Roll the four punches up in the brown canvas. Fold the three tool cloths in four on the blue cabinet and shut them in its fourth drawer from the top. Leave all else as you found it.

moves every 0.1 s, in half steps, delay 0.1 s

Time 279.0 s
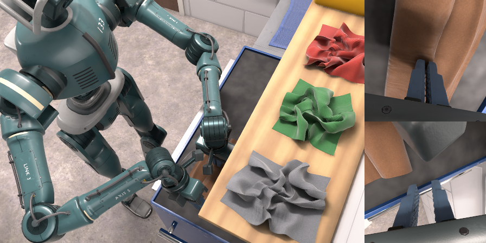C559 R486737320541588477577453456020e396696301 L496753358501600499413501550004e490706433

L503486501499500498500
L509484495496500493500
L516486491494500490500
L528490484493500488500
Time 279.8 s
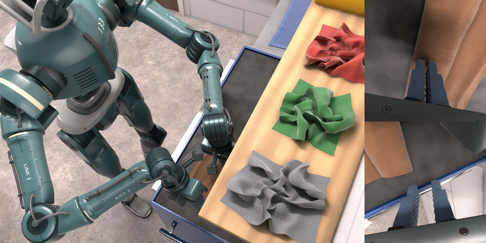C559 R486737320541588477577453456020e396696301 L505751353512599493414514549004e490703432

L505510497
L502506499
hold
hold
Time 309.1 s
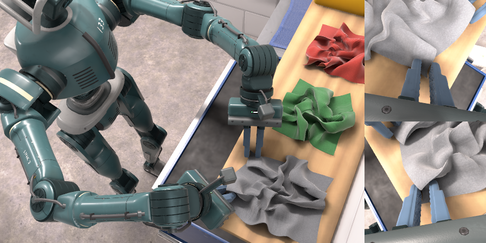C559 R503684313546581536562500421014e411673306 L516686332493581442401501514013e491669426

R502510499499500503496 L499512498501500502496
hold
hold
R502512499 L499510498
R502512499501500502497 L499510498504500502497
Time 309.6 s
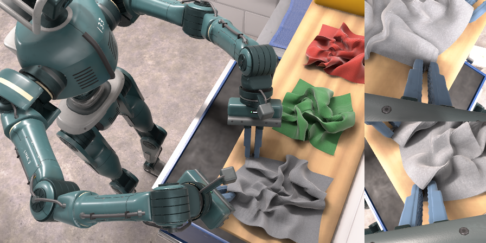C559 R503684313546582535562499421010e411672306 L516686332493581442401501514009e491670427

R500510500
R500510500499500503503 L499512498501500502505
R502512499
R502510499501500502495 L501510497503500501495
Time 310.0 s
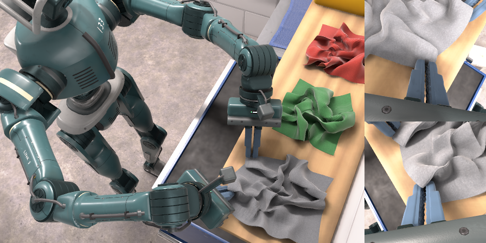C559 R503684313546582535562499421007e411673306 L516686332493581442401501514007e491670427

R502510496501500502500 L501512497
L499512498
R502512499
hold
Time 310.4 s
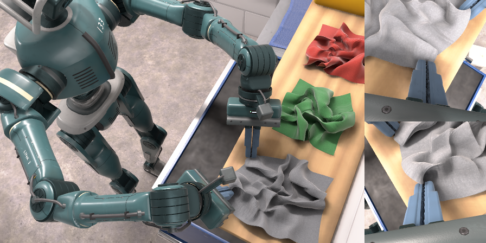C559 R503684313546581536562500421002e411673306 L516686332493581442401501514002e491670427

hold
R502510499
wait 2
R501504497 L500504500501502502500
R501496497499498503500 L498494501
R499486498499496503500 L498484504503504501500
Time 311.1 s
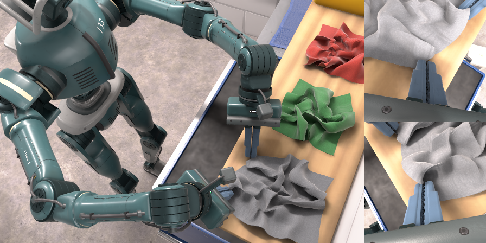C559 R503684313545582536562500422002e412672307 L516685333492581443401500514002e491670427

R498476501 L493474508503506501500
R497470502500496500500 L491468512500506500500
R494470501499494498500 L490470515499506498500
R485468506498492497500 L488466523498508497500
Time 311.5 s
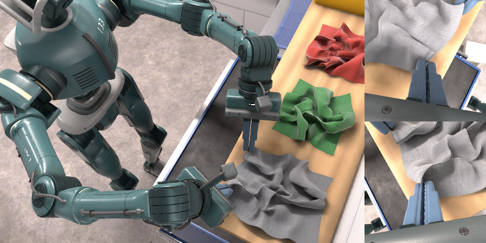C559 R502678313543582537565500424002e413668308 L514679335489582444402500519002e491666427

R475464512497492495500 L482462533499508494500
R464462518497490495500 L477464541497510495500
R456466521497490495500 L474470547497510495500
R456476523497490495500 L474478547497510495500
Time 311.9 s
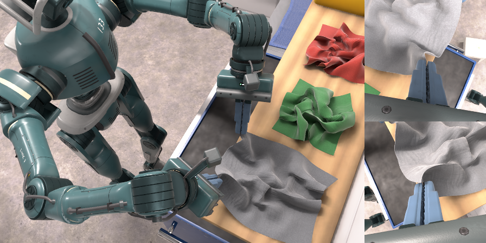C559 R495670316544581538570495429002e408667305 L509671344489581442403505525002e496667435

R456488523495490496500 L471486545499512494500
R452492525494488494500e458510480 L464494546499512494500
R449494527496488493500e454508480 L460496551498512492500e523516547
R445496529496488493500 L458496552498512492500
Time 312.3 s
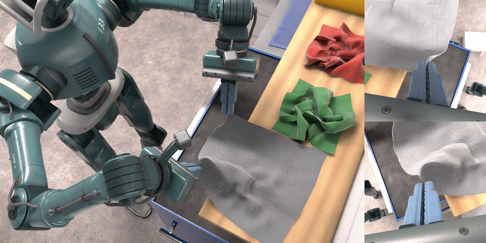C559 R484668322545581538575489435002e399669301 L502669354489581442406511533002e501671445

R445496532494488494500 L457496550498512492500
R448498530494488494500 L457498546499512494500
R450500529494488494500 L455502542499512494500
R452502528494488494500 L456504539498510492500
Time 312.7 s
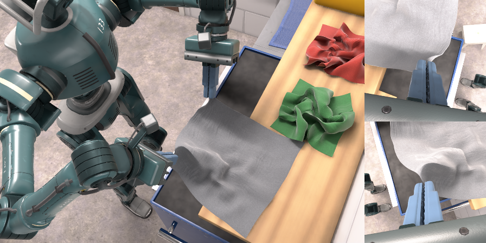C559 R472667329546580539580482443002e390672298 L492668365489580441410518541002e504674453

R452506528495490496500 L459504537498510492500
R454506529495490496500 L460508535499510494500
R458508527495490496500 L459510533499510494500
R465508520495492496500 L467510526499508494500
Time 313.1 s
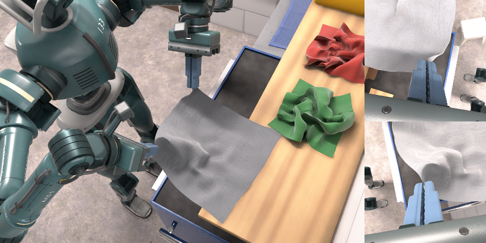C559 R462669335546580539583477450002e382675296 L483670373489580440415524547002e505677458

R476506514 L477508516
R488504507499498498500 L488504507500502500500
L497500502500502500500
hold
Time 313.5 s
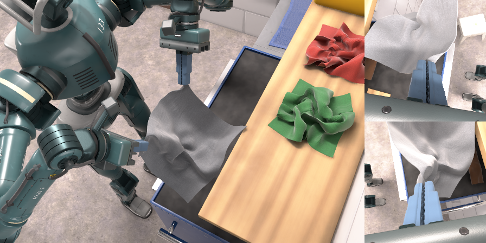C559 R458669337546580539584475452002e379675296 L480671375489580440416525549002e505678459

R500500500 L502500499
hold
hold
hold
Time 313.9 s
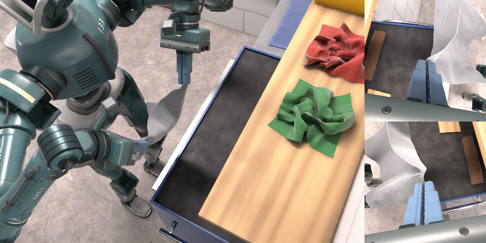C559 R458669337546580539584475452002e379675296 L480671375489580440416525549002e505678459

hold
hold
hold
hold
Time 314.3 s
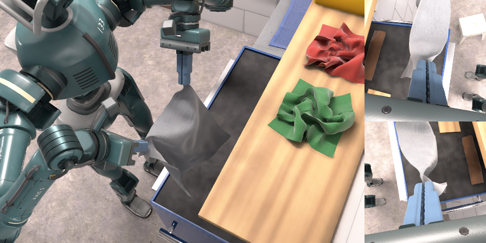C559 R458670337546580539584475452002e379675296 L480671375489580440416525549002e505678459

hold
hold
hold
hold
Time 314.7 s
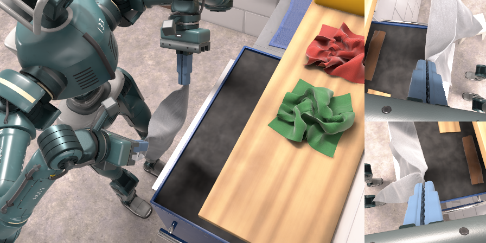C559 R458669337546580539584475452002e379675296 L480671375489580440416525549002e505678459

hold
hold
hold
hold
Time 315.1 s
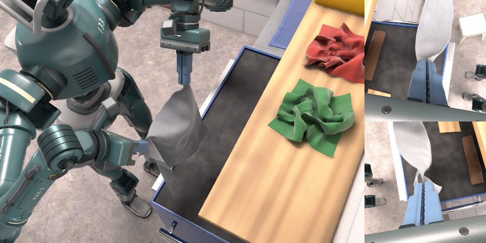C559 R458669337546580539584475452002e379675296 L480671375489580440416525549002e505678459

hold
hold
hold
hold
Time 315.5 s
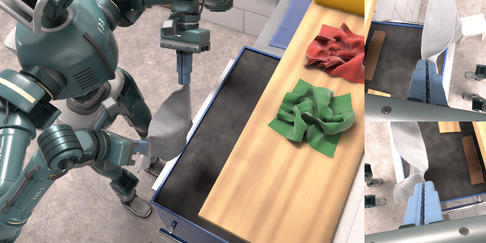C559 R458670337546580539584475452002e379675296 L480671375489580440416525549002e505678459

hold
hold
hold
hold
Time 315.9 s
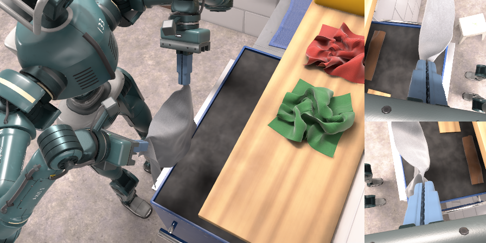C559 R458670337546580539584475452002e379675296 L480671375489580440416525549002e505678459

hold
hold
hold
hold
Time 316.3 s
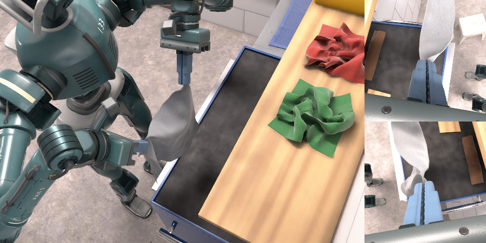C559 R458670337546580539584475452002e379675296 L480671375489580440416525549002e505678459

hold
hold
hold
hold
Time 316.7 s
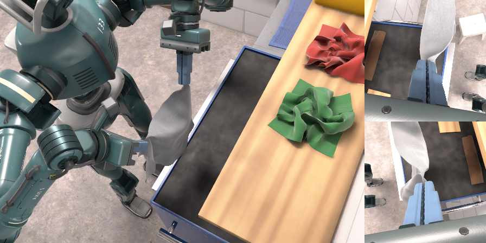C559 R458670337546580539584475452002e379675296 L480671375489580440416525549002e505678459

hold
hold
hold
hold
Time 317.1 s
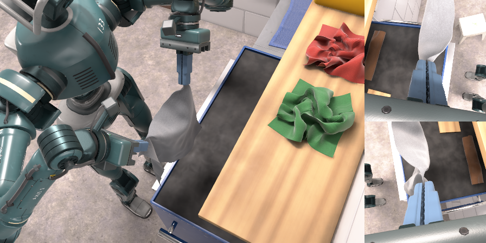C559 R458670337546580539584475452002e379675296 L480671375489580440416525549002e505678459

hold
hold
hold
hold
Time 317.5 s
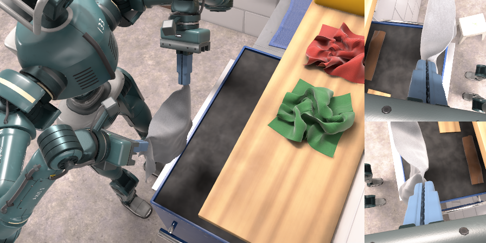C559 R458670337546580539584475452002e379675296 L480671375489580440416525549002e505678459

hold
hold
hold
hold
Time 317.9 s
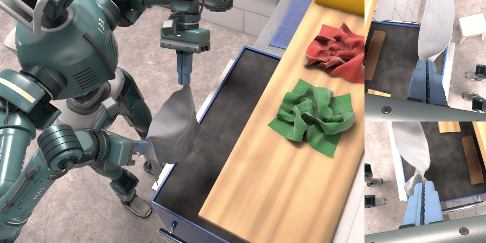C559 R458670337546580539584475452002e379675296 L480671375489580440416525549002e505678459

hold
hold
hold
hold
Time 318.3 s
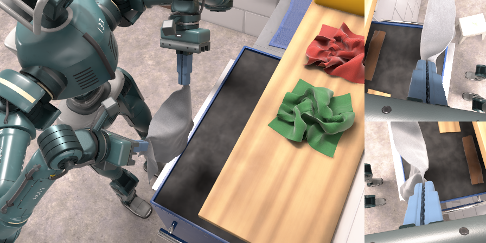C559 R458670337546580539584475452002e379675296 L480671375489580440416525549002e505678459

hold
hold
hold
hold
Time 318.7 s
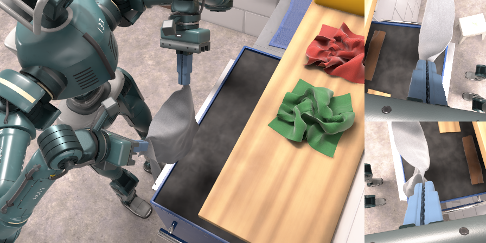C559 R458670337546580539584475452002e379675296 L480671375489580440416525549002e505678459

hold
hold
hold
hold
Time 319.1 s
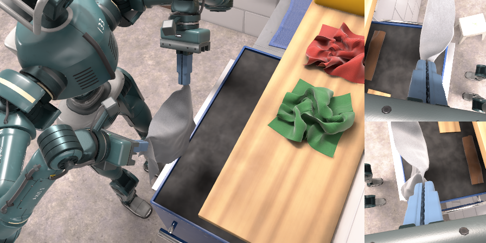C559 R458670337546580539584475452002e379675296 L480671375489580440416525549002e505678459

hold
hold
hold
hold
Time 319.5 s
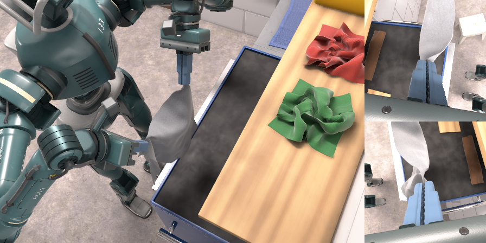C559 R458670337546580539584475452002e379675296 L480671375489580440416525549002e505678459

hold
hold
hold
hold
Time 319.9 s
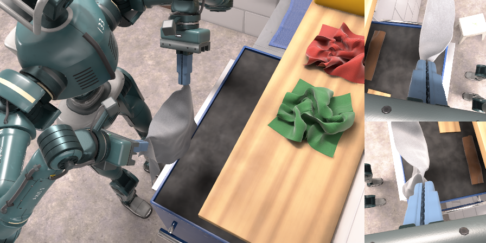C559 R458670337546580539584475452002e379675296 L480671375489580440416525549002e505678459

hold
hold
hold
hold
hold
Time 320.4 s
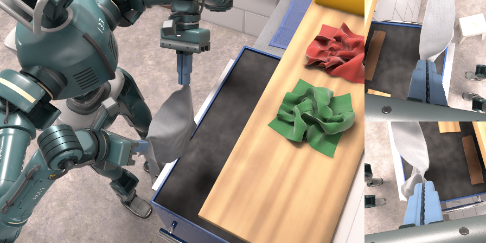C559 R458670337546580539584475452002e379675296 L480671375489580440416525549002e505678459

hold
hold
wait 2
R497506502e490500499 L498506504
R493514504e483502498 L495514507499500498500
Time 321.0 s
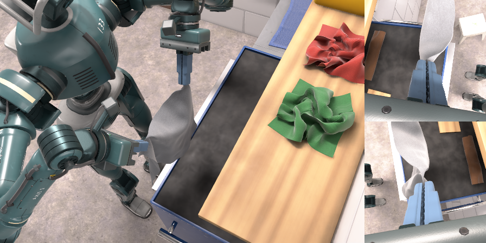C559 R458670337546580539584475452002e378675296 L480671375489580440416525549002e505678459

R490522506e478504499 L494522513
R488526507499498498500e476512498 L494528513
R488528507 L494528513499500498500
R488528507499500498500 L494528513
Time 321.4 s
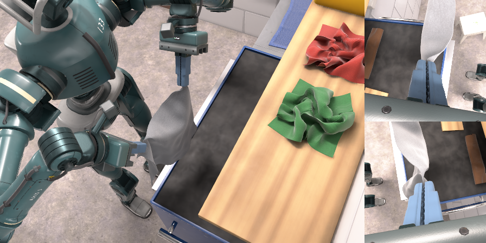C559 R455676338547579539584474452002e373678295 L478677378490579440417526548002e506683463

R491526508 L495528512499500498500
R491524505499500498500 L497528511
R493526504 L497526511499500498500
R493524504497500499500 L496524509501500497500
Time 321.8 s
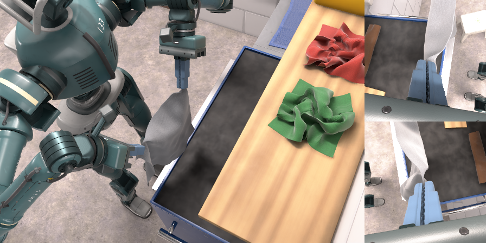C559 R454681340548579538583473452002e368680295 L477683381491579439417528548002e506687467

R493524504496500498500 L496524509501498497500
R495524503496500498500 L498524508501498497500
R497524502497500499500 L500522507501500495500
R497522502497500499500 L501522506
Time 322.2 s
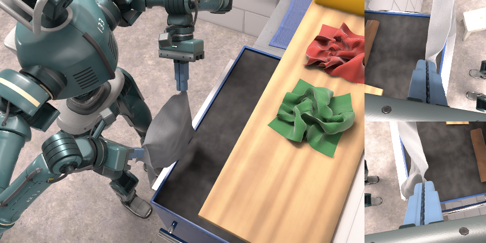C559 R452687340549579536583470453002e365681296 L477688383494579440417530548002e506690470

R498516501497500499500 L500518504501500497500
R498510501497500499500 L499512503
R500506500
L500502500
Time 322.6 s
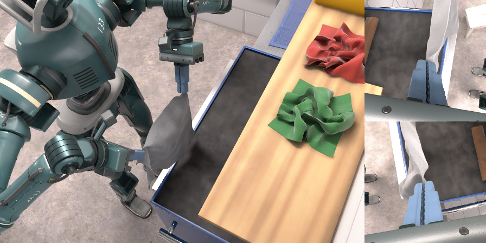C559 R452690341549580535583469453002e363682296 L477691383495580440418531548002e505691471

hold
hold
hold
hold
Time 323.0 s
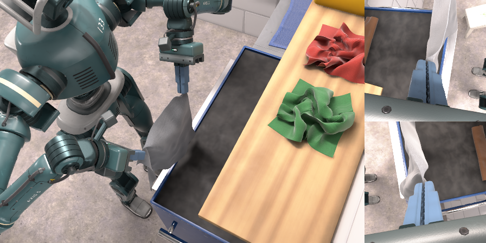C559 R452690340549580535583469453002e363682296 L477691383495580440418531548002e505691471

hold
R500500500497502502500
R500500500492504502500 L500500500501498497500
R500500500488504503500 L498500501502498496500
R498500501485506506500 L498498501502500496500
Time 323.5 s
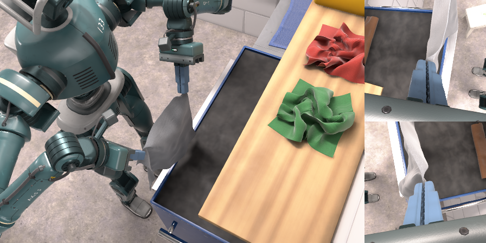C559 R452690340549582531582468453002e365681296 L477691383496580440417531547002e505691471

R498502501483508507500 L500498500502500496500
R500500500482506506500 L501500502502498496500
R499500498482506506500 L498500501502498496500
R500500500483506507500
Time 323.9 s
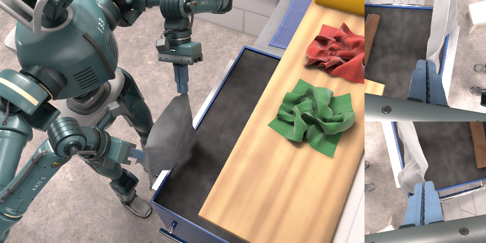C559 R452690340546587517581466453002e372679295 L476691384499581442418533547002e506689470

R500500500483506507500 L500500500502498496500
R498500501482508506500 L501500502
R497500499482508506500 L499498503502498496500
R500498500485506506500
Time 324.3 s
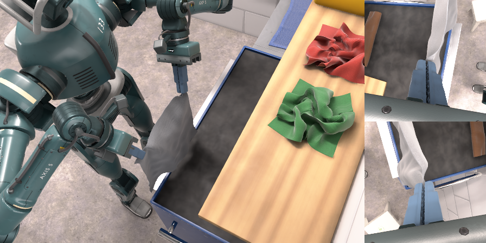C559 R452690341542591503580464453002e379676296 L476691384501582443418534547002e506688469

R500500500487504505500 L500500500502500499500
R500500500490504503500 L500500500502500499500
hold
hold
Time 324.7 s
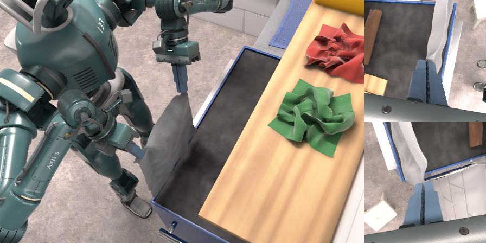C559 R452690341539592494580463453002e383674296 L476691384503583444418534547002e506687468

hold
hold
hold
hold
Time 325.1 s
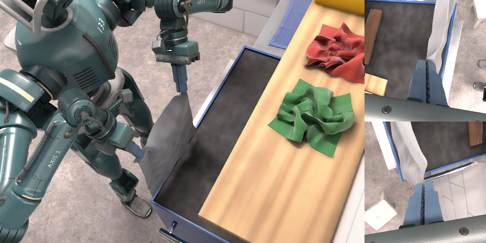C559 R452690341539592494580463453002e383674296 L476691384503583444418534547002e506687468

hold
hold
hold
hold
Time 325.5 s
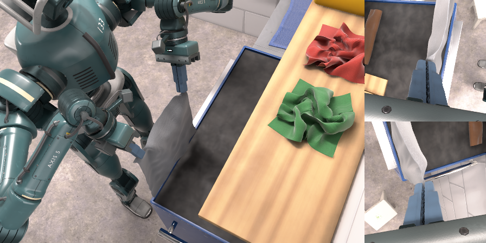C559 R452690341539592494580463453002e383674296 L476690384503583444418534547002e506687468

hold
hold
hold
hold
